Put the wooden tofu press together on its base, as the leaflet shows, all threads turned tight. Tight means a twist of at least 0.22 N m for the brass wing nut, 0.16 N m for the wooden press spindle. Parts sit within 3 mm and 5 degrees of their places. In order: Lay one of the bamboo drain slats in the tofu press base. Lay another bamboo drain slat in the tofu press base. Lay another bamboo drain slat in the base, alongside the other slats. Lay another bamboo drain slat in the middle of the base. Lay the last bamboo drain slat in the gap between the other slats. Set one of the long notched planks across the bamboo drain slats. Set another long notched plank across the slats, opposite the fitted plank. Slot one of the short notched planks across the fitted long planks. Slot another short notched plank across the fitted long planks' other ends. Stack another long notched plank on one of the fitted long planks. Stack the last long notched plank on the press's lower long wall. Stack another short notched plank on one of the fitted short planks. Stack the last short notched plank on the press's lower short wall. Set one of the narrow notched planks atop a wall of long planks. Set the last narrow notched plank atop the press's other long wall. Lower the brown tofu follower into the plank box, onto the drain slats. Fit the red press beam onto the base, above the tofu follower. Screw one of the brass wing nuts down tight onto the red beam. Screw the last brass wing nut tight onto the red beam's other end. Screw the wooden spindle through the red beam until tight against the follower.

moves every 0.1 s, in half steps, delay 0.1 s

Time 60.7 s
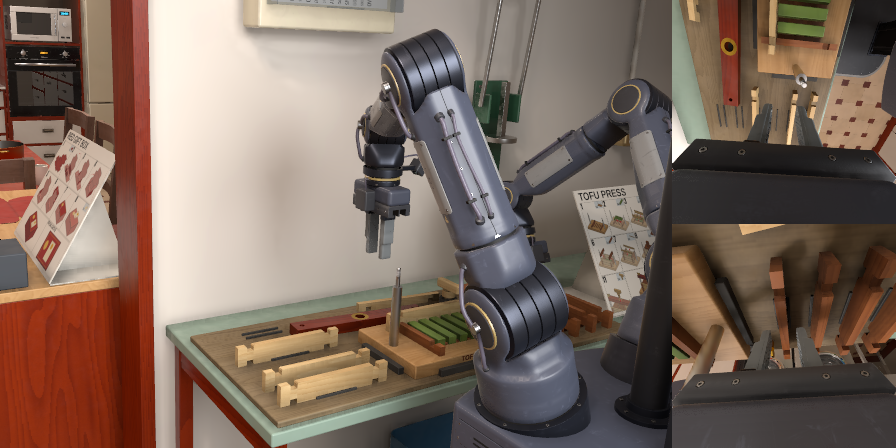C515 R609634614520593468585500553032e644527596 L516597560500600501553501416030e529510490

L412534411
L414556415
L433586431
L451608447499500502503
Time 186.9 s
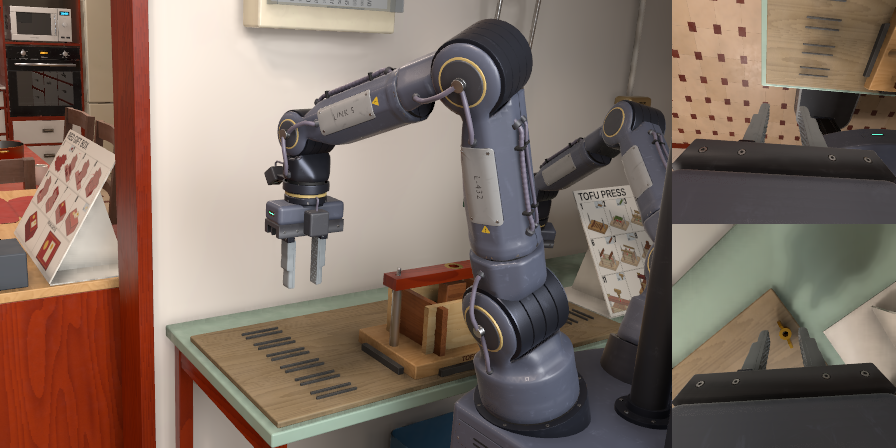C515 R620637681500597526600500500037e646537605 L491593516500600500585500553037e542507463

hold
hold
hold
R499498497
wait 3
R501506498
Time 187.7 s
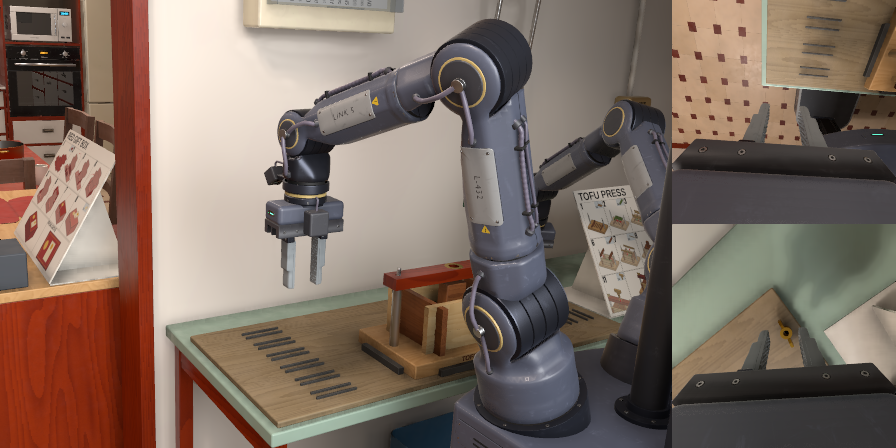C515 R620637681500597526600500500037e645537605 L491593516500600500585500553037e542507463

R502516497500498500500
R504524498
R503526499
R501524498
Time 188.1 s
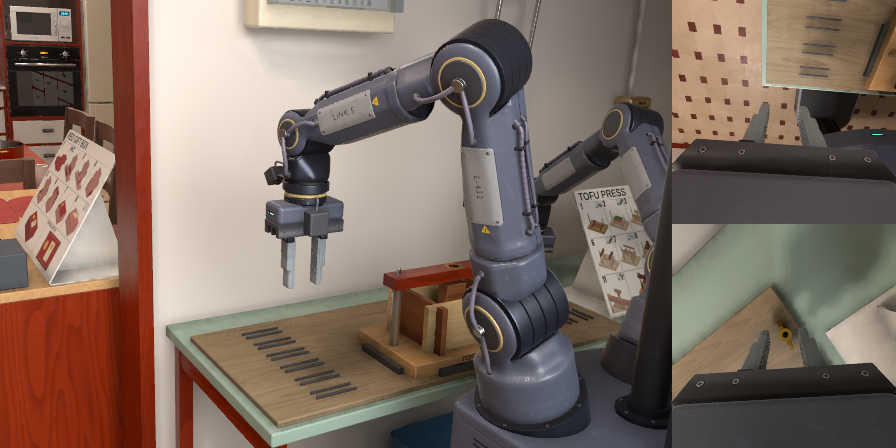C515 R620641680499597526600500501037e645539606 L491593516500600500585500553037e542507463

R501520498
R501510498
hold
hold
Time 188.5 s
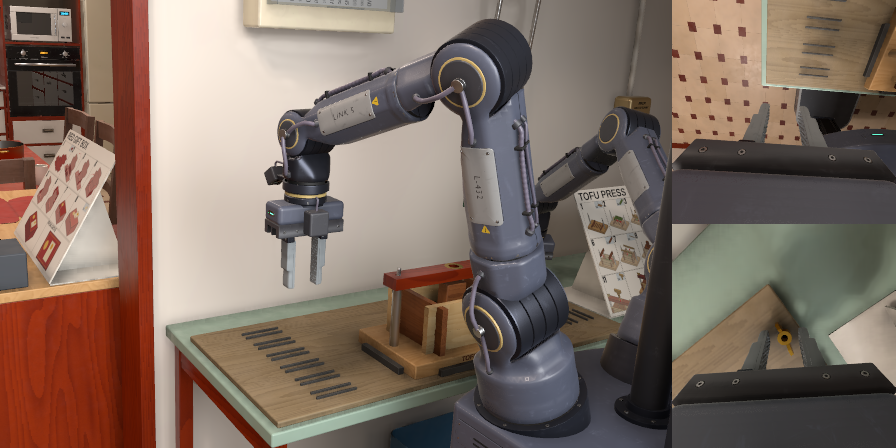C515 R621644680500597526600500501037e645540607 L491593516500600500585500553037e542507463

R499498497500500500463
hold
hold
hold
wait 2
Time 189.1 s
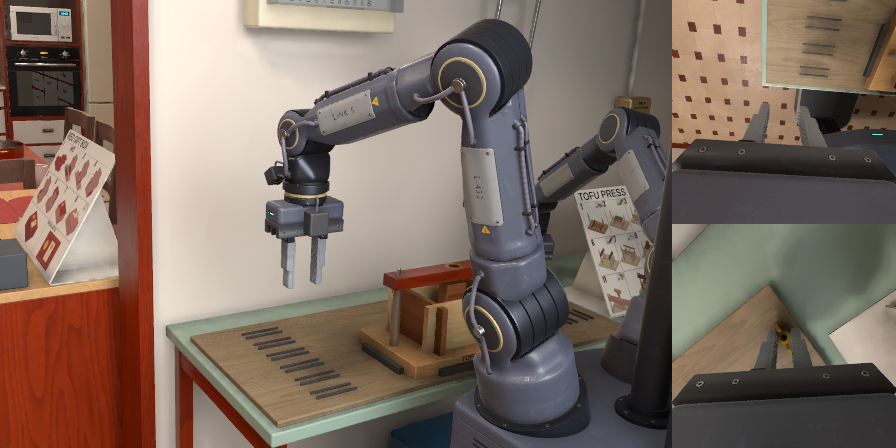C515 R620644680500597526600500501016e645540607 L491593516500600500585500553037e542507463

hold
hold
R500478500
R498456496500498500500
R490426486500490500500
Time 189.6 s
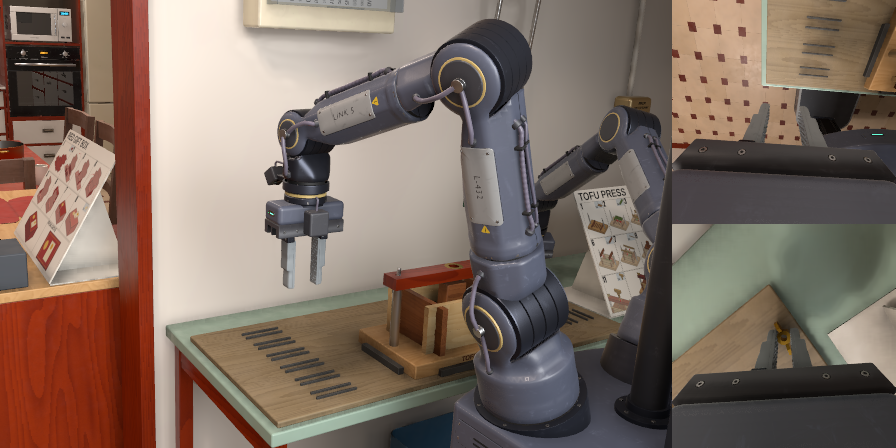C515 R620640680499597526600500502016e645538606 L491593516500600500585500553037e542507463

R478408472500482500500
R458412447500464500500
R439430425500448500500
R426448408500438500500
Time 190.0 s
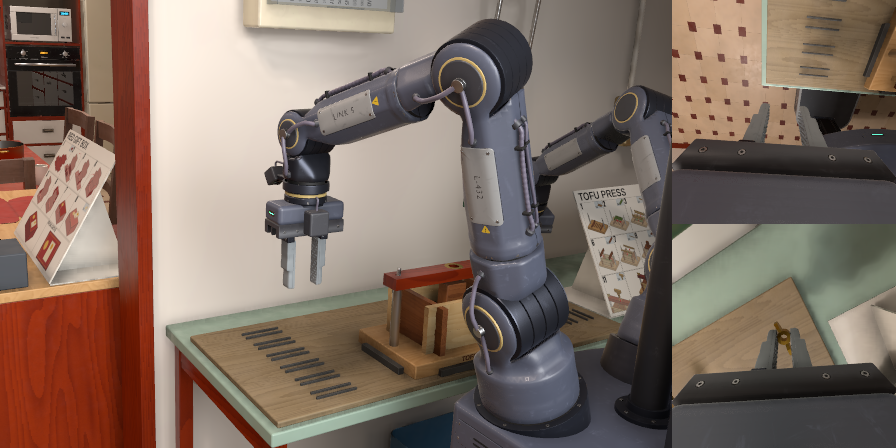C515 R610622668492596525595500530016e649527596 L491593516500600500585500553037e542507463

R421462400500434500500e523468465
R419470396498430499500
R421470397498430499500
R420470399499430502500
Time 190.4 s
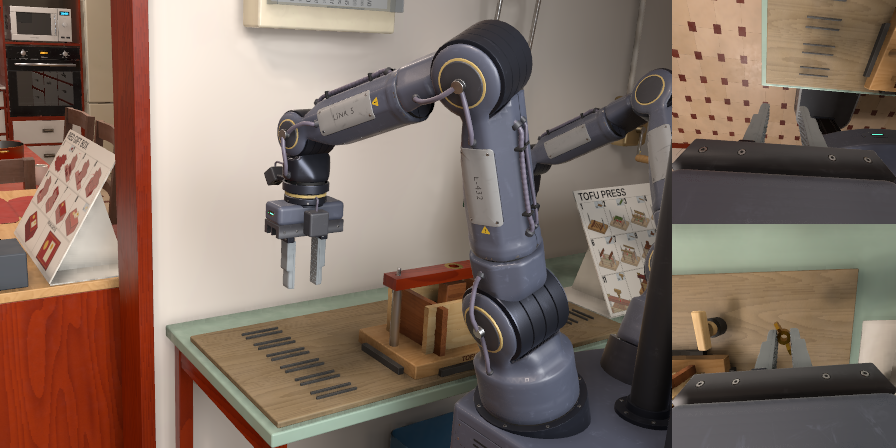C515 R595616650483597519574499568016e652521589 L491593516500600500585500553037e542507463

R421470397499430502500
R422470396500430500500
R422470396498432499500
R420468395498432499500
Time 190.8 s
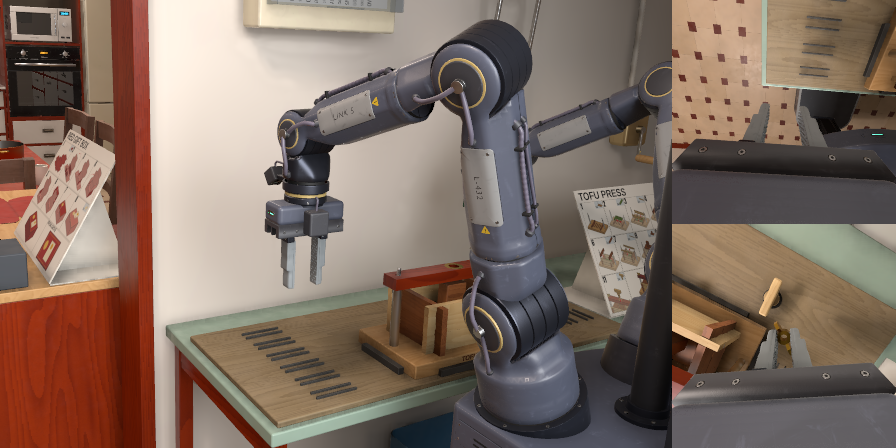C515 R577609626476597507526500597016e652518586 L491593516500600500585500553037e542507463

R420470395497430501500
R425472398499432502500
R425470395499430502500
R426468396500432500500
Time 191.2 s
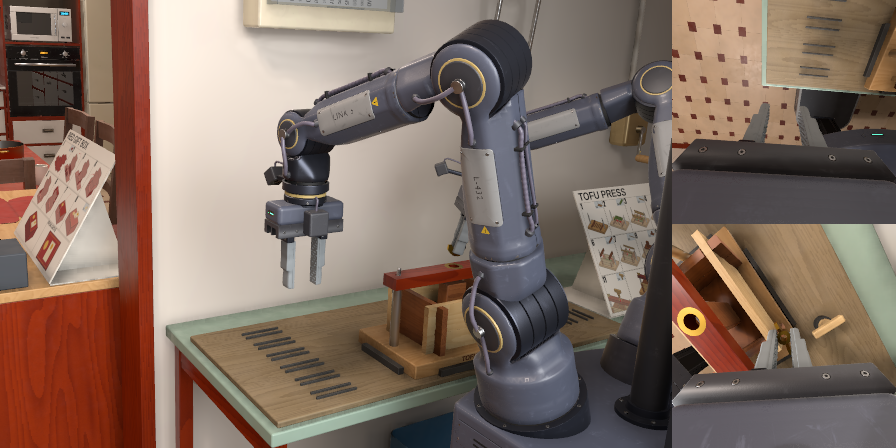C515 R563604608475597496483500599016e647519587 L491593516500600500585500553037e542507463

R425468395500430500500
R427470399500432500500
R429470400499432502500
R430470398499432502500
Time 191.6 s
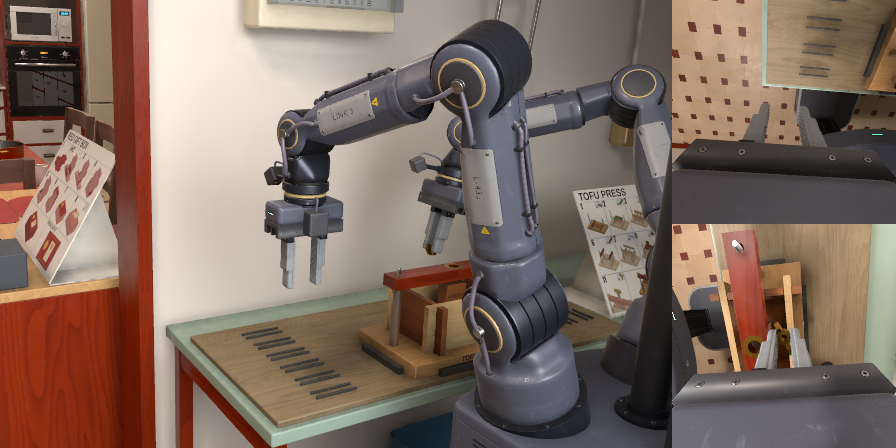C515 R547598586481597484438500578016e634522589 L491593516500600500585500553037e542507463

R430472401499434502500
R441476415500442500500e419530501
R455484433500454500500
R475502461500474500500
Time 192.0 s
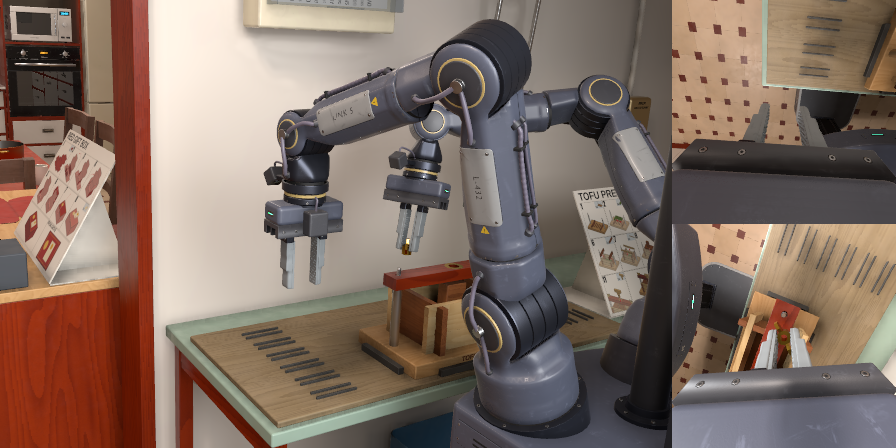C515 R534593569489597477411501546016e619528589 L491593516500600500585500553037e542507463

R489516481499488502500
R499520494
R503516499
hold
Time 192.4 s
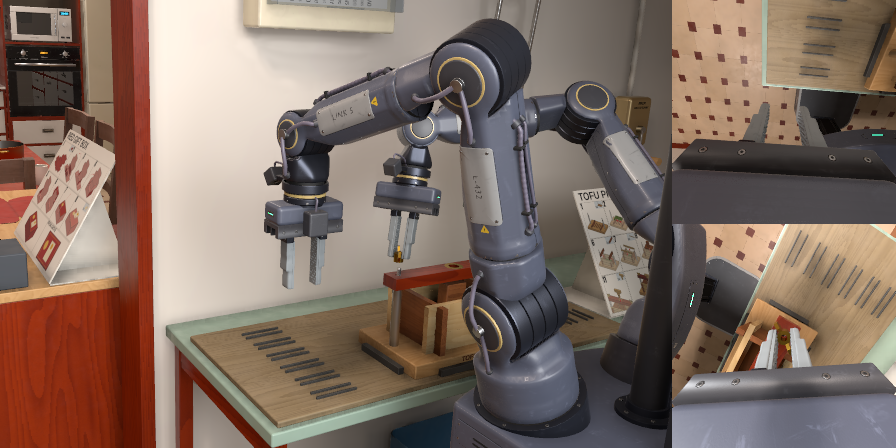C515 R532597566490597476409500541016e616530589 L491593516500600500585500553037e542507463

R503502499
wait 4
R504498500
hold
hold
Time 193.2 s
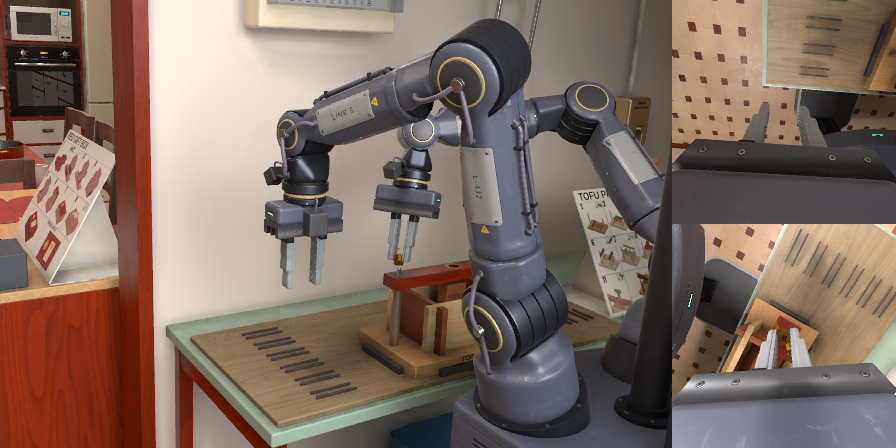C515 R533597567490597476409500541016e616530589 L491593516500600500585500553037e542507463

hold
R504500500
hold
R504502500
R504504500
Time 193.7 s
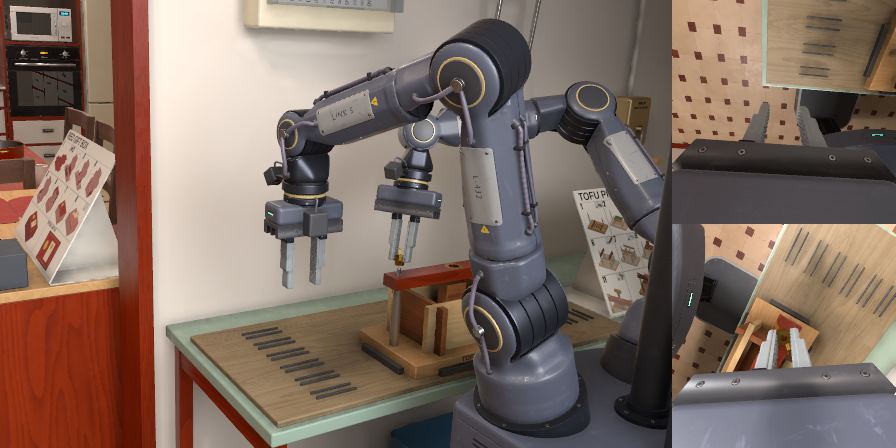C515 R533598567490597476409500541016e616530589 L491593516500600500585500553037e542507463

R504508500
R503508499
R503508499
R503508499
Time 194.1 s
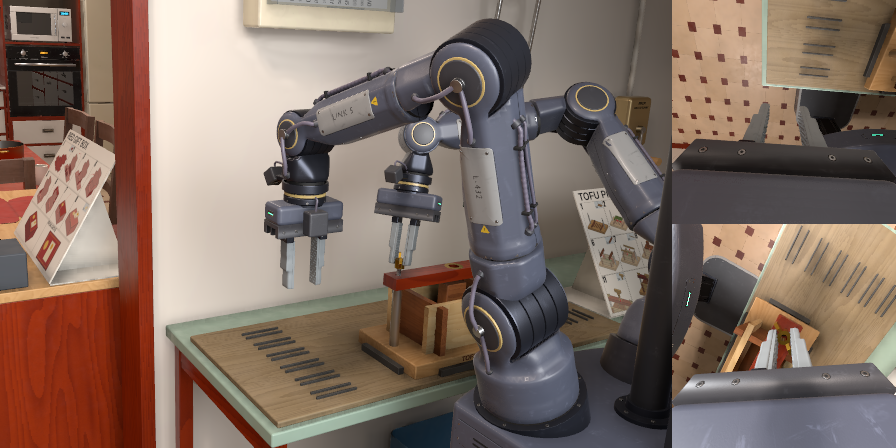C515 R533600567489597476409500541016e616530590 L491593516500600500585500553037e542507463

R503510499
R503510499
R503508499
R504508500501500498500
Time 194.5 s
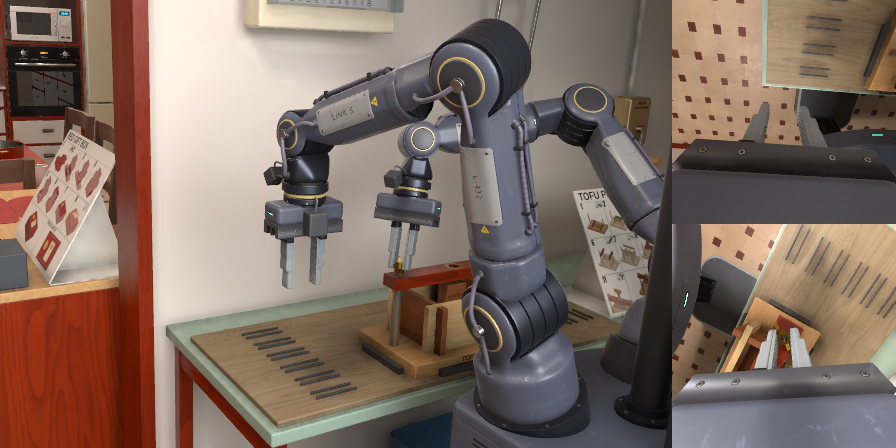C515 R533602567489597476409500541016e616531590 L491593516500600500585500553037e542507463

R503498499500500500500
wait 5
R504498500501500498521
R503498499504500498500
R503500499513500494500
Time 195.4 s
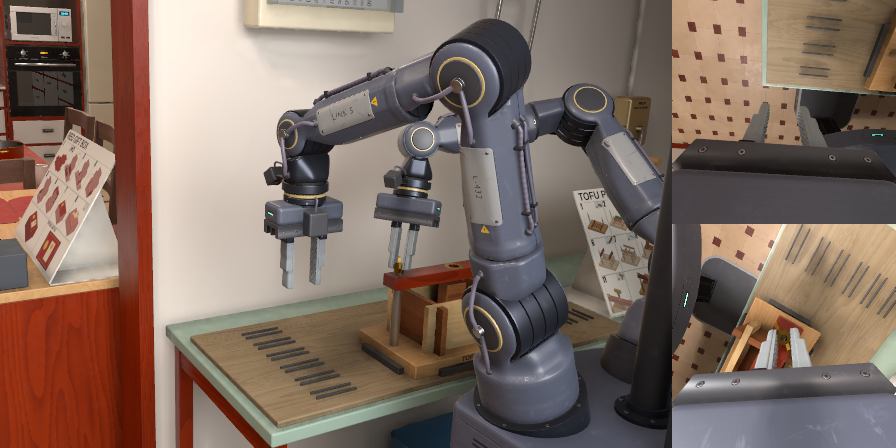C515 R533602567490597477409501541016e615530590 L491593516500600500585500553037e542507463

R503502499526500488500
R503502499533500485500
R502500501532500487500
R503500502520500491500
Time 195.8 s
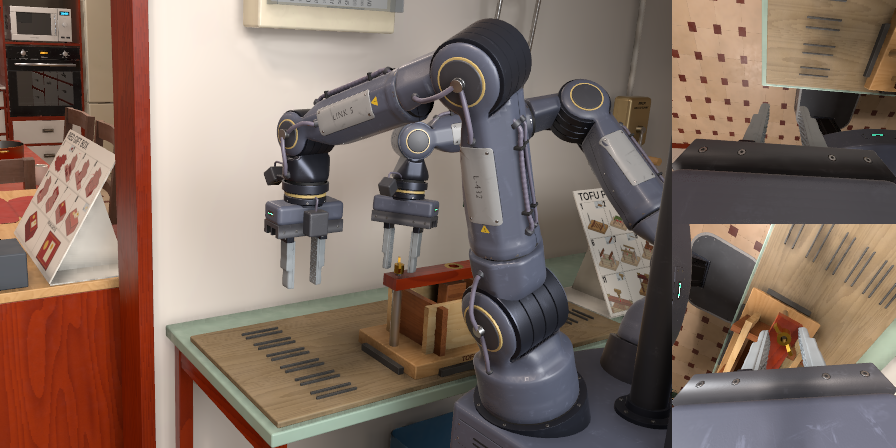C515 R533602567498600494409500542037e610528582 L491593516500600500585500553037e542507463

R503498499509500496500
hold
R503498499
hold
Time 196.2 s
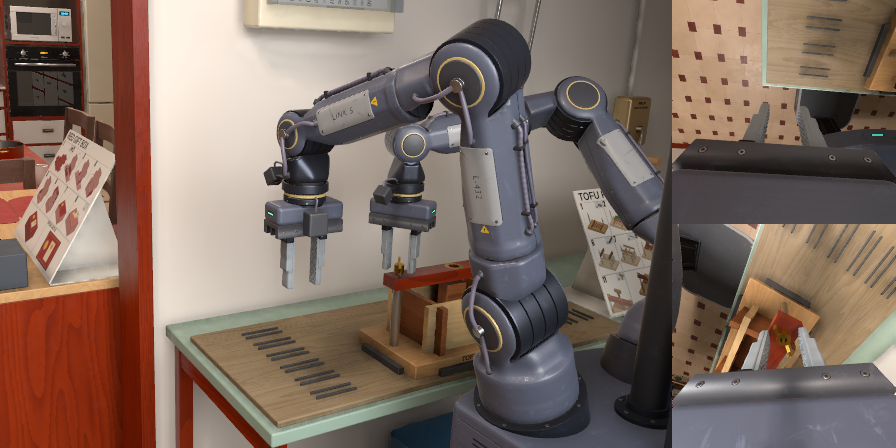C515 R533602567500600501409500542037e608527580 L491593516500600500585500553037e542507463

R503500499
R503500499500500500463
hold
hold
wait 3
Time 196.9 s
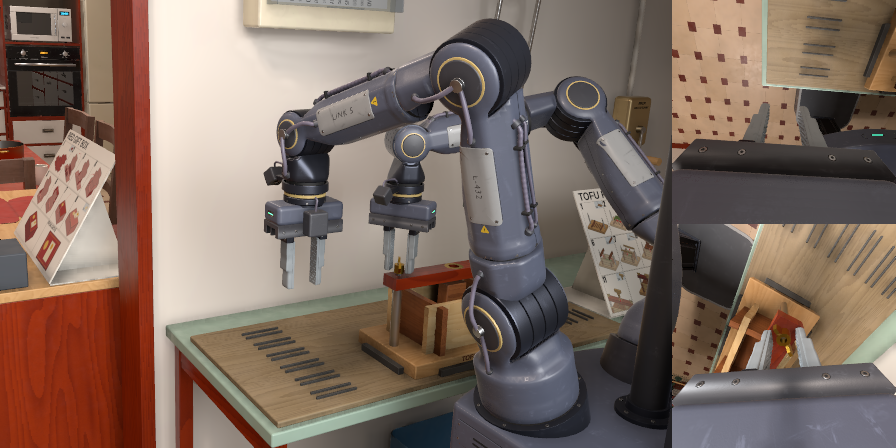C515 R533602567501600501409500542017e608527581 L491593516500600500585500553037e542507463

hold
hold
R503498499500506500500
R503500499500542500500
R503500499500580500500
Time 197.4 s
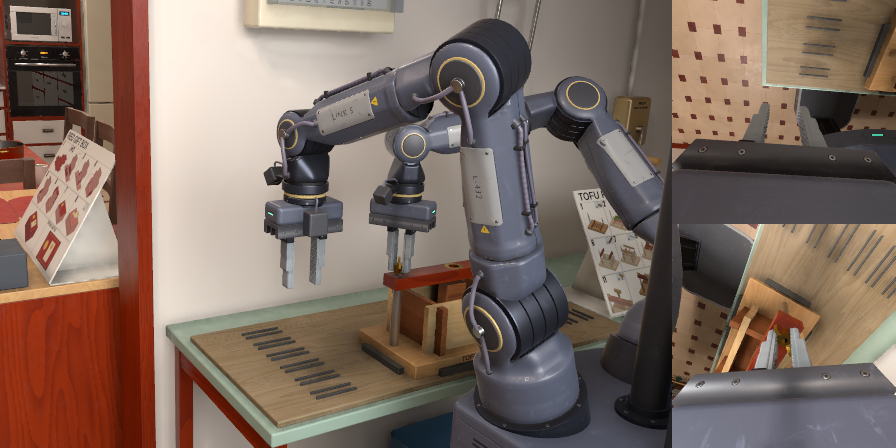C515 R533602567501600500414500551016e608527580 L491593516500600500585500553037e542507463

R503500499500602500500
R503500499502606501500
R503500499502606501500
R503500499500606500500
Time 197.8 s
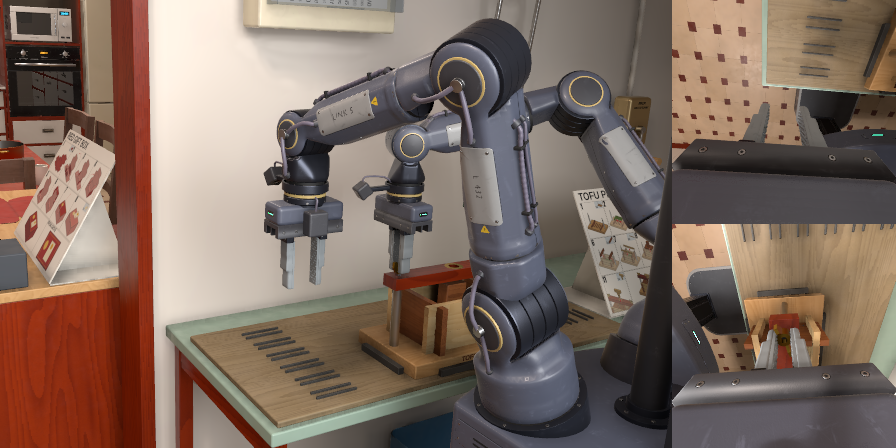C515 R533602567501600500462500593016e608523574 L491593516500600500585500553037e542507464

R503500499500604500500
R503500499502606501500
R502500501502606501500e497490479
R502500501502604501500
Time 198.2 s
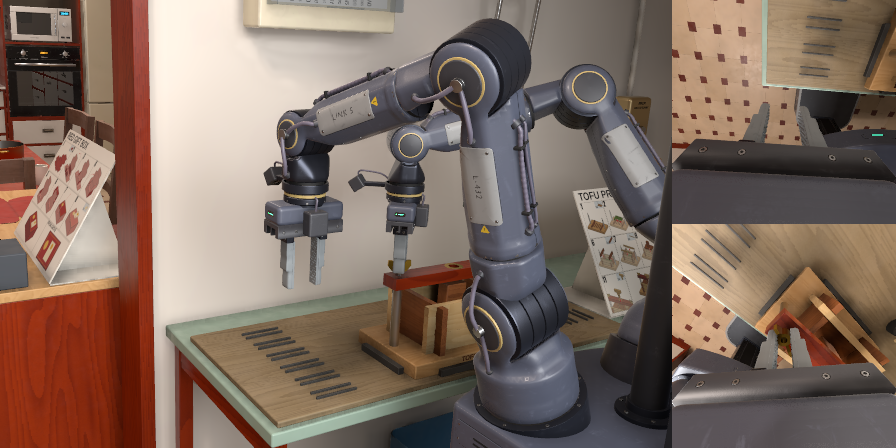C515 R533602567500600500545500589016e608520569 L491593516500600500585500553037e542507464

R502500501502604501500
R502500501500604500500
R502500501501606498500
R502500501503606499500
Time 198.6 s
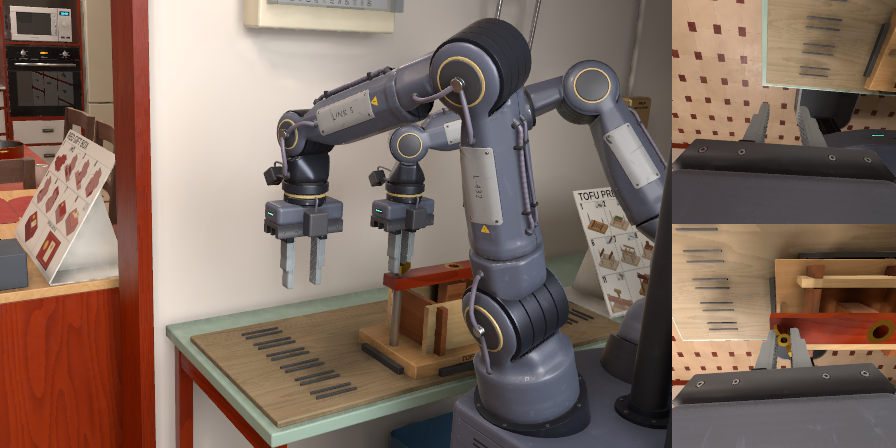C515 R533602567500600500590500543016e607518563 L491593516500600500585500553037e542507464

R502500501503606499500
R502500501502604501500
R502500501503606499500
R502500501503606499500
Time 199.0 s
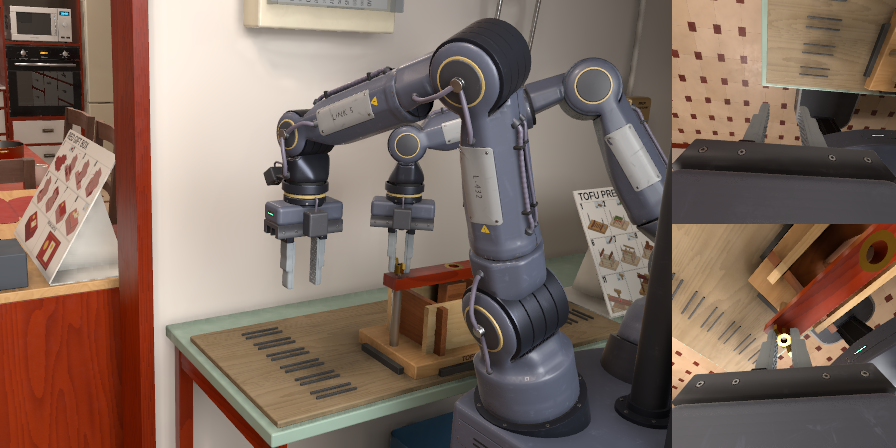C515 R533602567501600500592499461016e606517557 L491593516500600500585500553037e542507464

R502500501502606501500
R503500499502606501500
R503500499503604499500
R503500499503596499500
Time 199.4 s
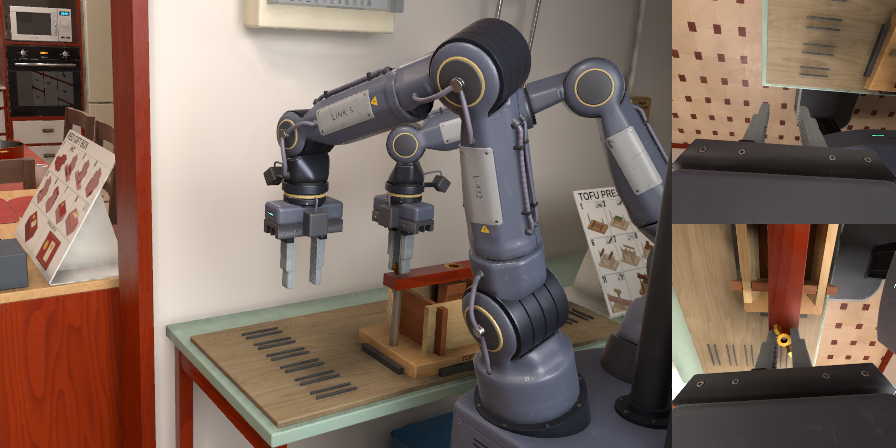C515 R533602567500600500548500412016e604516550 L491593516500600500585500553037e542507464

R503498499502562501500
R503498499500524500500
hold
hold
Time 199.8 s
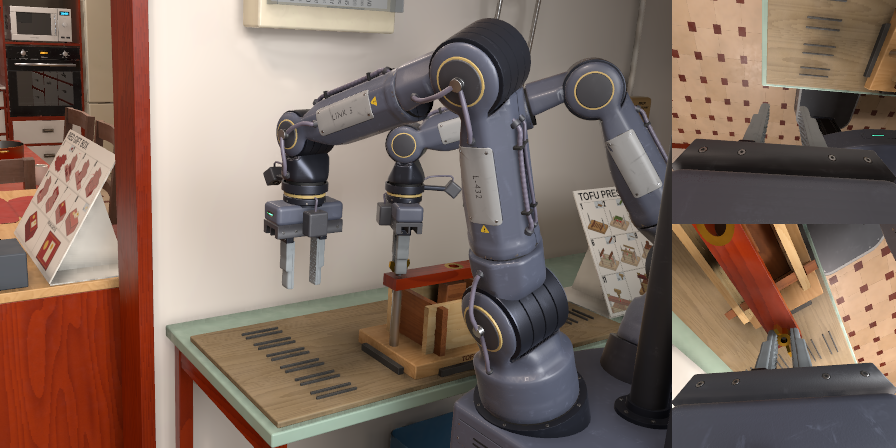C515 R533602567500600500513500401016e604516547 L491593516500600500585500553037e542507464

R503498499502500501539
R507498500502498501500
R529494502500482500500
R557488500500462500500e549474520
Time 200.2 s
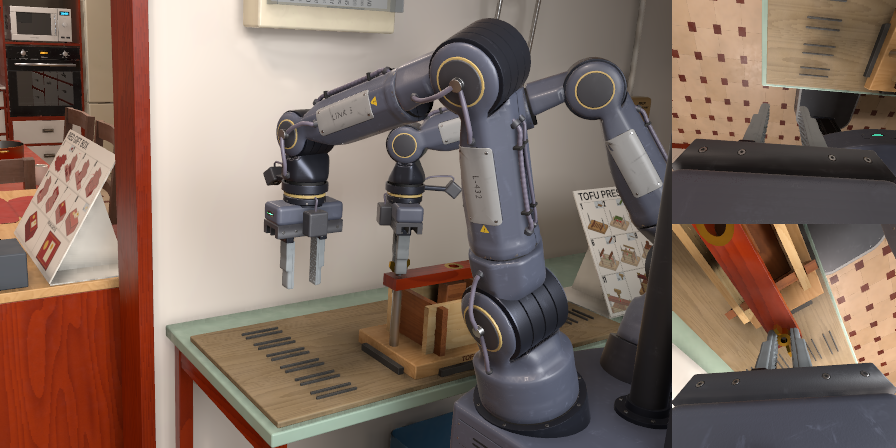C515 R533602566499600500518500402016e605515548 L490594516500600500585500553037e542507463

R576486492501454498500
R564488470500452500500
R542496453501452498500
R519498451501452498500
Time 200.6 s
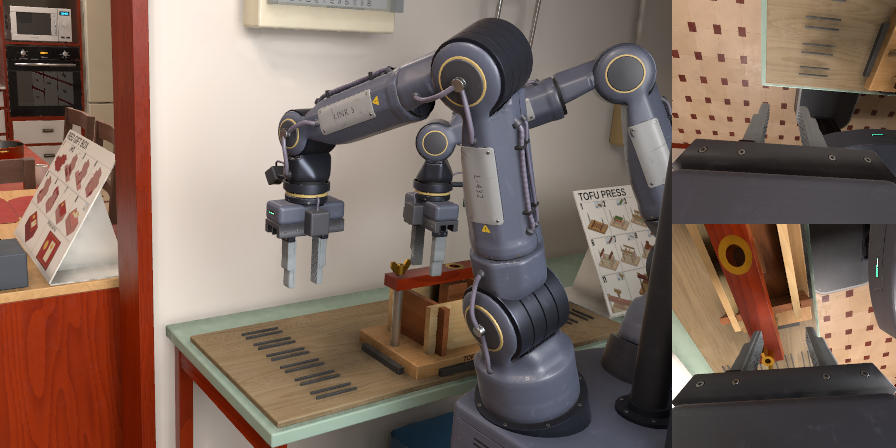C515 R546600562500600501549501413055e617509549 L491593516500600500585500553037e542507464

R492500460500452500500
R471500475498454499500
R464500486498452499500
R466498497500454500500
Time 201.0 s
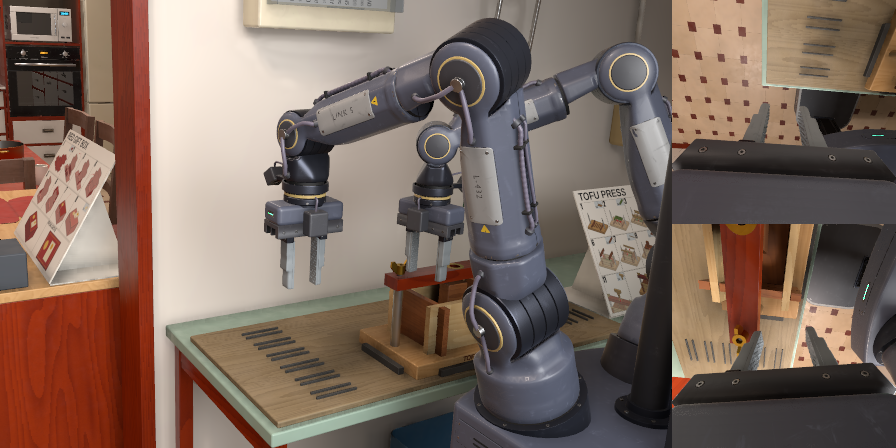C515 R542601556500600500576500435055e613511550 L491593516500600500585500553037e542507464

R465498513500452500500
R466498531500454500500
R482500548500454500500
R498500558499452502500
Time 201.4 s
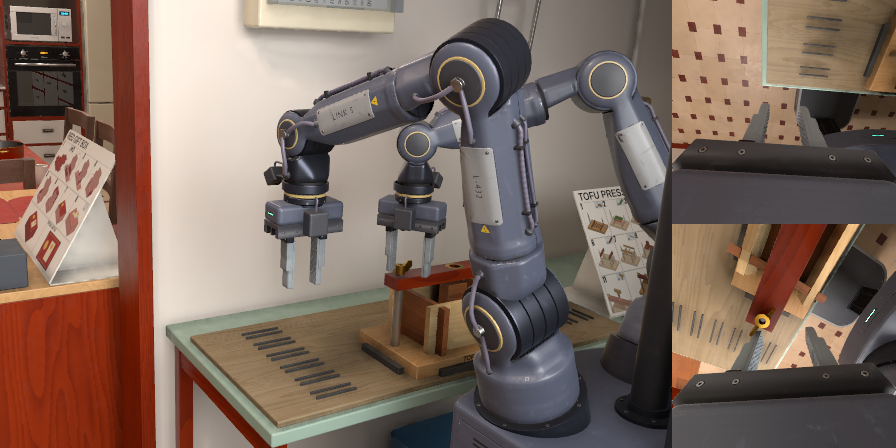C515 R535600561501600500593500463054e608515555 L491593516500600500585500553037e542507464

R516500565500452500500
R525498561502454501500
R540498545502454501500
R551498521500452500500
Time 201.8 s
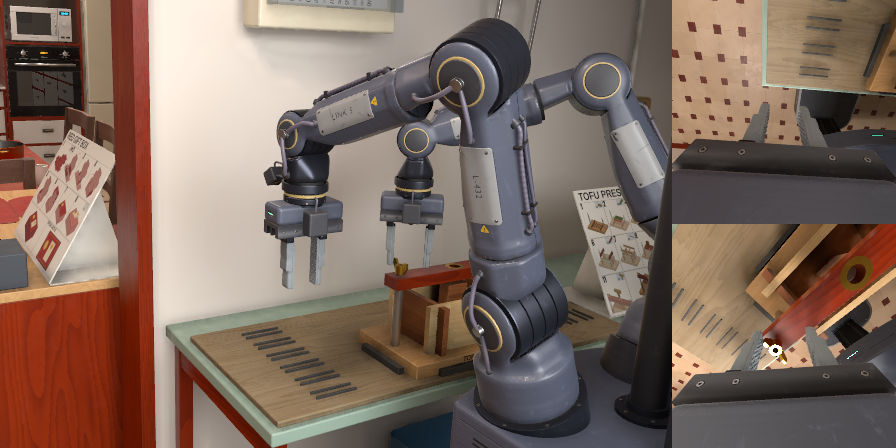C515 R541601573500600501600500501055e613514562 L491593516500600500585500553037e542507464

R545498496500452500500
R532500475500452500500
R519500462500454500500
R506500461498454499500
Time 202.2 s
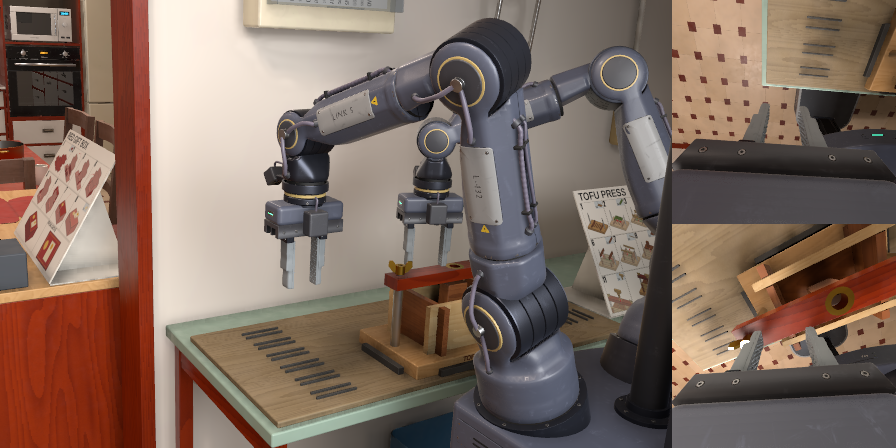C515 R546601570500600501595500530055e619512563 L491593516500600500585500553037e542507463

R482498465498452499500
R459498479500454500500
R448500503500454500500
R447500523500452500500
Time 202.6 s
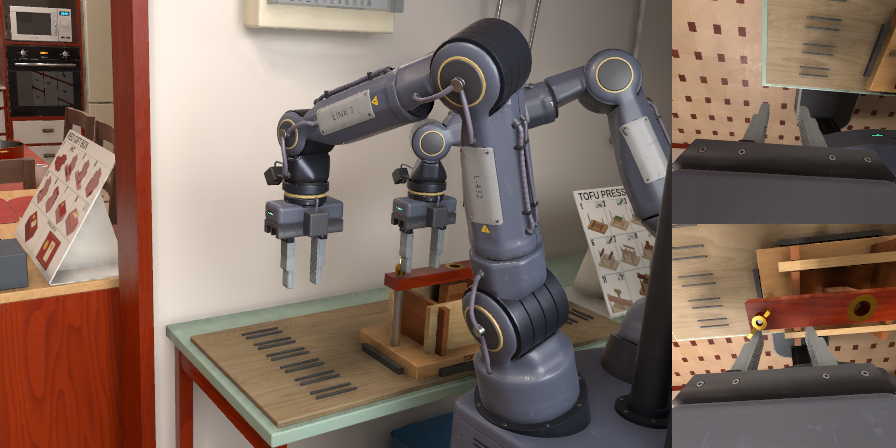C515 R539601566500600501580499561054e613515565 L491593516500600500585500553037e542507464

R453500541500452500500
R457498549499452502500
R479498555499454502500
R506498554502454501500
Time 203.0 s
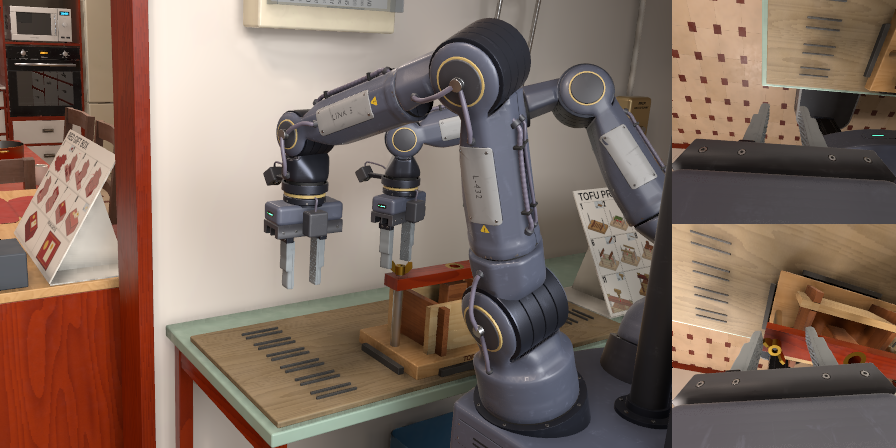C515 R531601575501600500555500584055e607522570 L491594516500600500585500553037e542507464

R527498539502452501500
R538498515502454501500
R543500496500454500500
R539500484500452500500
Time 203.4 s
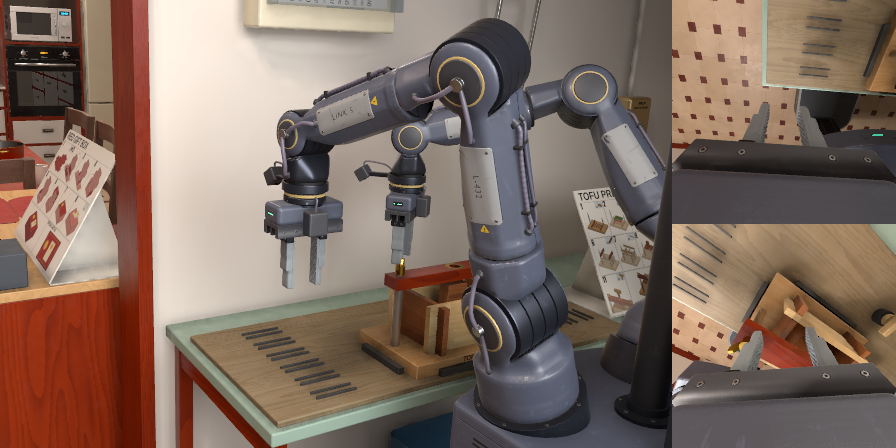C515 R537601580500600500524500597055e612520575 L491593516500600500585500553037e542507463

R523500467500452500500e516496508
R502498452500452500500
R476500452501452498500
R454500461500452500500
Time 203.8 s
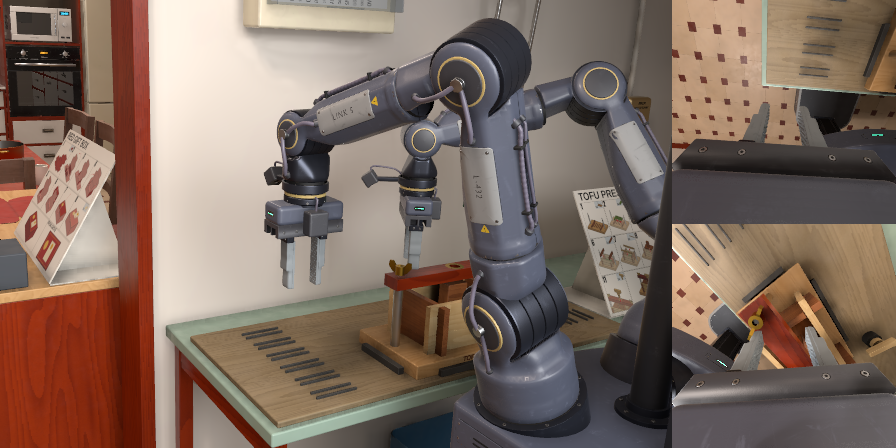C515 R538601572500600501489499599054e613521575 L491593516500600500585500553037e542507463

R441500474500454500500
R437498484500454500500
R442498506500452500500
R458500528500454500500
